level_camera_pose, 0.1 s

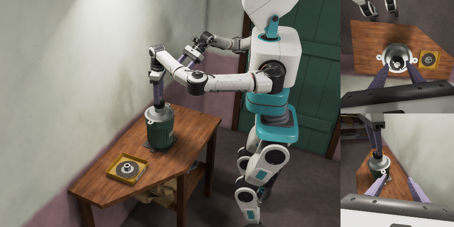R 23 932 1690, -66 64 -39, -51 0 86, 76. L -68 957 1484, 0 100 0, -26 0 -97, 62. Base. Camera 1252, -1 58 82, 100 1 0
R506733672434564461449500586076 L483739621500600500474500403062 B500500500

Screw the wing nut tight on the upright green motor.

L485732618504600500478501403062
